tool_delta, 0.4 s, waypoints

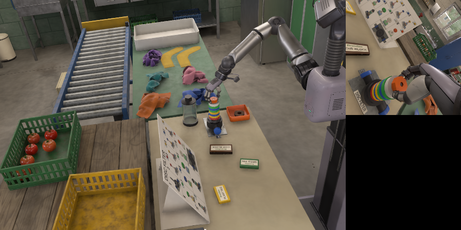R 115 920 1462, 1 100 1, -93 1 -36, 30, tips 10 17 104, 20 60 105, 4 61 105, -9 36 47. Base. Camera 1093, -6 56 83, 99 10 0

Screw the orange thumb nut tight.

R500500499499500567485t507529491i498486496m500486495r500501500 B500500500
